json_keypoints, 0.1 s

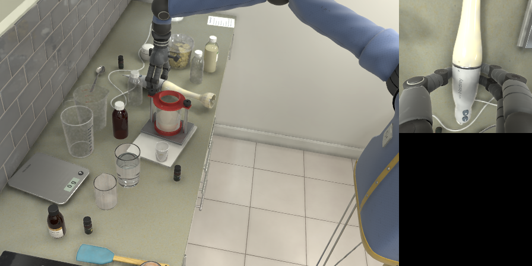R 912 -579 951, -1 11 -99, 24 97 11, 51, tips 0 -36 176, 15 37 178, -15 37 178. Base. Camera 559 892 2022, 8 -75 -66, -98 -18 8
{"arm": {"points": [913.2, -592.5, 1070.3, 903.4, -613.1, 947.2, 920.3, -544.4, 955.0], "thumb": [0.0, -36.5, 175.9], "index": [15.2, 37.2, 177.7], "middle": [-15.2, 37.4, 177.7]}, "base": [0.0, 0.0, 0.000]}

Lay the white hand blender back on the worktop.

{"arm": {"points": [913.2, -592.9, 1067.4, 905.4, -606.4, 945.1, 918.8, -552.0, 951.3], "thumb": [0.0, -5.5, 165.0], "index": [15.2, 12.8, 171.3], "middle": [-15.2, 12.9, 171.3]}}
